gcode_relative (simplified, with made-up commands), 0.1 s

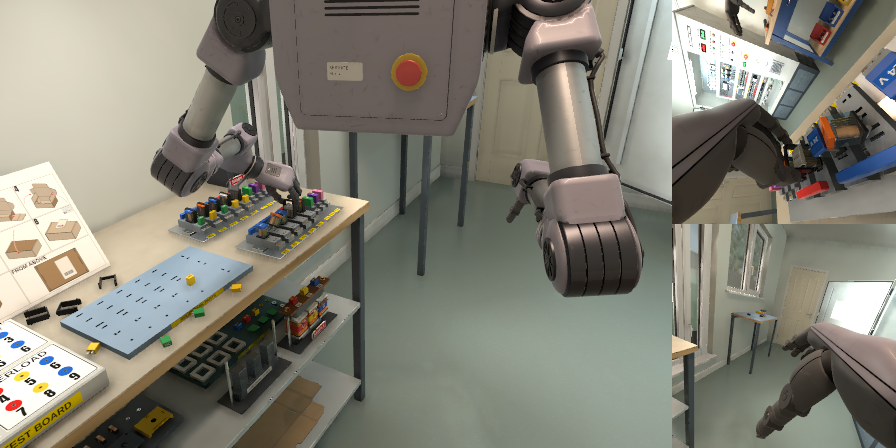R 316 -239 211, 45 38 -81, 89 -17 42, 96, tips 15 -12 123, 26 105 124, 5 106 125, -16 106 122, -40 102 103. L 463 356 89, 55 -10 -83, 3 100 -10, 21, tips 14 -17 126, 22 -63 127, 5 -43 114, -11 -40 67, -27 -38 60. Base. Camera -769 -149 655, 86 26 -44, 27 -96 -3

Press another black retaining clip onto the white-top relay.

T2 G91 G1 X0.1 Y0.1 Z-1.8 A0.0 B0.0 C0.0 S6.3
